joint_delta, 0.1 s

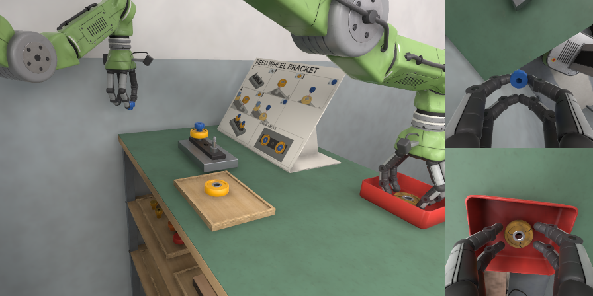R joints 36 51 5 27 150 99 53, 559 -543 28, 0 0 -100, 49 87 0, 51, tips 19 -33 146, 18 33 146, -18 34 146, -18 -34 146. L joints 3 6 41 72 105 165 123, 532 216 135, 0 0 -100, -94 -35 0, 22, tips 18 19 146, 18 -19 147, -18 -6 142, -18 6 142. Torso joints 793. Base. Camera -149 -426 323, 86 40 -33, 44 -90 5

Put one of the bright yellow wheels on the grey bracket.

R498432594549451604454504t500499500i500503500m500502500r500499500 L500499501500500500500485t499483493i503524490m500509496r500491496 B500500500
